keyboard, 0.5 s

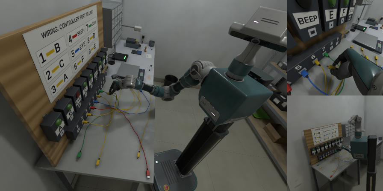R -146 667 772, -49 86 -16, -28 2 96, 3, tips 15 33 124, 16 56 125, 7 45 63, -11 42 56, -22 41 51. Base. Camera 1562, 10 65 76, 99 -15 0

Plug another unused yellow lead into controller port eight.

> a14 f14 w83 i1 e18 j3 x3
